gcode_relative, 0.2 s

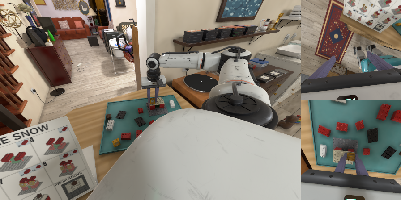R 361 -535 89, 6 -8 -99, 77 64 0, 31. L 268 259 382, 0 0 -100, 0 -100 0, 128. Base. Head -60 40. Camera 112 -73 534, 38 -66 -64, -87 -50 0

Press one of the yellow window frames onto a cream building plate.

T1 G91 G1 X0.1 Y0.0 Z-5.1 A0.0 B0.0 C0.0 S19.5
